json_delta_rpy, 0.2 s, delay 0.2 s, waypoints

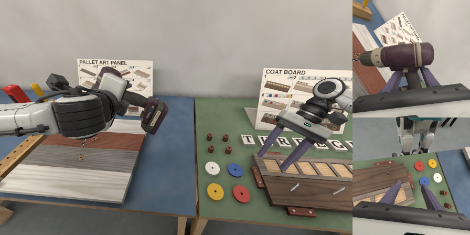R 434 -333 92, -29 40 -87, 48 85 23, 70. L 567 176 272, 91 10 -39, 39 -44 80, 59. Base. Head 0 40. Camera 157 0 516, 76 0 -64, 0 -100 0

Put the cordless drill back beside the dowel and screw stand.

{"right": {"position": {"x": 0.2, "y": 0.8, "z": 0.5}, "rotation": {"roll": 0.2, "pitch": -0.2, "yaw": 0.3}}, "left": {"position": {"x": 0.0, "y": 30.0, "z": 0.0}, "rotation": {"roll": 3.8, "pitch": 0.9, "yaw": 2.3}, "grip": 0.39}, "base": {"forward": 0.2, "left": 0.0, "turn_left": 0.0}, "head": {"pan": -0.1, "tilt": 0.0}}
